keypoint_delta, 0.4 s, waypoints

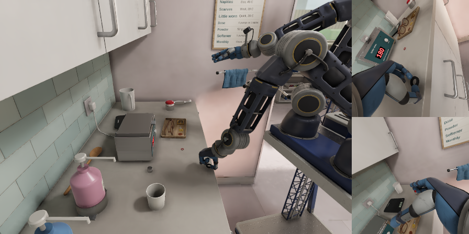R 187 146 920, -93 36 -10, -8 8 99, 81, tips 13 -10 103, 18 89 104, 3 90 105, -11 90 102. L 133 550 647, 0 100 0, 74 0 -67, 12, tips 14 -20 91, 15 -51 92, 5 -38 55, -8 -35 49. Camera 562, 0 44 90, 100 0 0

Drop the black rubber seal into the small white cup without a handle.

R500500500 L500498500497500503504500497t500499500i500504499m500501501r500500501
